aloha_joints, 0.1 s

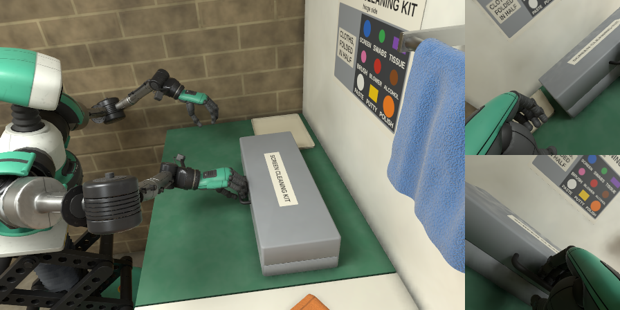R joints 121 40 -127 121 -164 78 -64, 595 -136 68, 53 -10 -84, 83 -15 54, 18, tips 15 30 124, 21 64 125, 4 63 125, -12 64 122, -27 65 109. L joints 59 54 -30 118 57 -71 23, 574 183 162, 22 -12 -97, -90 36 -25, 37, tips 15 -21 125, 21 -73 125, 4 -73 125, -12 -73 121, -28 -76 109. Torso joints 168. Base. Camera 432 -885 707, 17 82 -55, 96 -27 -10
[1.028, 0.941, -0.523, 2.051, 1.003, -1.246, 0.405, 0.39, 0.015, -0.021, 0.125, 0.021, -0.073, 0.125, 0.004, -0.073, 0.125, -0.012, -0.073, 0.121, -0.028, -0.076, 0.109, 2.106, 0.696, -2.217, 2.108, -2.860, 1.359, -1.110, 0.19, 0.015, 0.030, 0.124, 0.021, 0.064, 0.125, 0.004, 0.063, 0.125, -0.012, 0.064, 0.122, -0.027, 0.065, 0.109, 0.168, 0.000, 0.000, 0.000]

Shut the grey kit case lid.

[1.027, 0.939, -0.526, 2.047, 1.001, -1.245, 0.403, 0.39, 0.015, -0.021, 0.125, 0.021, -0.073, 0.125, 0.004, -0.074, 0.124, -0.012, -0.073, 0.121, -0.028, -0.076, 0.109, 2.101, 0.694, -2.218, 2.098, -2.861, 1.349, -1.110, 0.22, 0.015, 0.030, 0.124, 0.021, 0.063, 0.125, 0.003, 0.069, 0.127, -0.012, 0.063, 0.121, -0.027, 0.066, 0.109, 0.168, 0.000, 0.000, 0.000]
